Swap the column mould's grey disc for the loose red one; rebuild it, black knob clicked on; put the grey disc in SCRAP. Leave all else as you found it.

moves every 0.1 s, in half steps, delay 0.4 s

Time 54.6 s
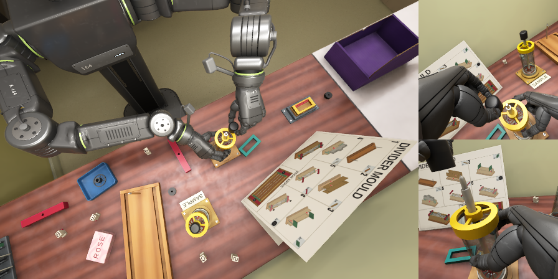C574 R508645291572562531541499409047t516510604i520570605m505569605r492536547l482535543e394609285 L514611294476597489458500591010t513477604i513446605m506462552r491465547l482465543e522597390

L481502495
L489502499
L496504501
L498510501
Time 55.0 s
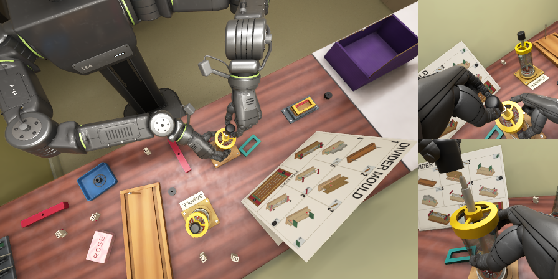C574 R508645291572562531541499409047t516510604i520570605m505569605r492536547l482535543e394609285 L511612292476597489458500591010t513477604i513446605m506462552r491465547l482465543e522597389

L498514501
L496516501
L496510501
hold
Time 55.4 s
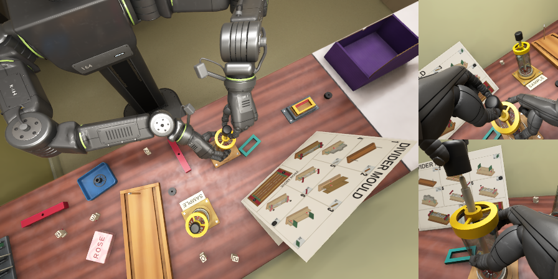C574 R508645291572562531541499409047t516510604i520570605m505569605r492536547l482535543e394609285 L510613292476597489458500591010t513477604i513446605m506462552r491465547l482465543e522597388

hold
hold
L497504500t503468485r500499500
L497512500
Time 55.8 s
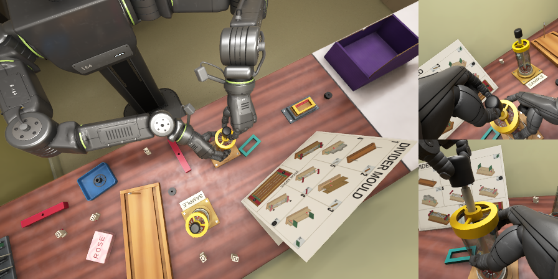C574 R508645291572562531541498409047t516510604i520570605m505569605r492536547l482535543e394609285 L510616292476597489458500591010t513477604i513446605m506462552r491465547l482465543e522598389

L497516503
L497518503
L498522501
L499526498
L499526498
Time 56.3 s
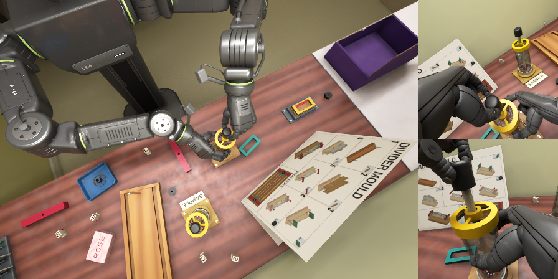C574 R508645291572562531541498409047t516510604i520570605m505569605r492536547l482535543e394609285 L510617292476597489459500591010t512476604i513446605m506462552r491464547l482465543e522599389

Li506531484
L499516498
L499510498
L497504500
